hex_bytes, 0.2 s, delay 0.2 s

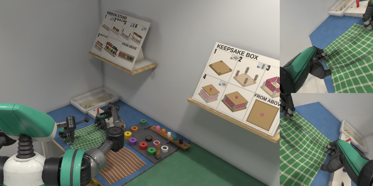R -238 1138 1638, -2 100 -4, -70 1 71, 49, tips 15 15 125, 21 78 126, 4 79 125, -13 79 122, -28 80 109. L -411 1134 1512, 1 100 4, 55 3 -83, 37, tips 15 -21 125, 21 -73 125, 4 -73 125, -13 -74 122, -28 -75 110. Base. Camera 1165, 0 47 88, 100 -1 0

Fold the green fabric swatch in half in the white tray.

8008008008008008007E28008008008008008008008008008008008008008008008027F582C7E87F08009C1800800800800800800800800800800800800800800800800800800
